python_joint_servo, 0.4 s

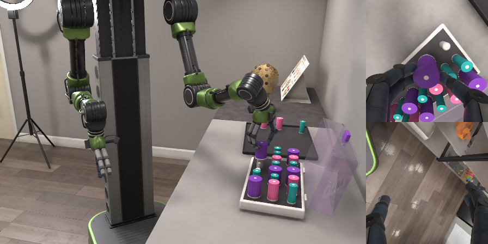R joints 0 -28 125 0 -108 0, 335 -219 32, 49 0 -87, 87 0 49, 126, tips 0 -75 146, 12 74 147, -12 74 147. L joints 5 18 96 -41 -104 -110, 560 335 139, 0 0 -100, 1 100 0, 36, tips 0 27 145, 12 -26 146, -12 -26 146. Torso joints 622. Base. Camera 1506 -439 636, -85 40 -33, 43 90 0
right.servo_j([-0.004, -0.481, 2.184, 0.005, -1.882, 0.007])
right.gripper.move(0.126)
right.move_thumb(0.000, -0.075, 0.146)
right.move_index(0.012, 0.074, 0.147)
right.move_middle(-0.012, 0.074, 0.147)
left.servo_j([0.090, 0.311, 1.678, -0.722, -1.821, -1.919])
left.gripper.move(0.036)
left.move_thumb(0.000, 0.027, 0.145)
left.move_index(0.012, -0.026, 0.146)
left.move_middle(-0.012, -0.026, 0.146)
torso.move(0.622)
base.move(0.000, 0.000, 0.000)

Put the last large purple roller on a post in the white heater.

left.servo_j([0.098, 0.279, 1.613, -0.690, -1.739, -1.850])
left.gripper.move(0.021)
left.move_thumb(0.000, 0.015, 0.141)
left.move_index(0.012, -0.017, 0.144)
left.move_middle(-0.012, -0.016, 0.144)
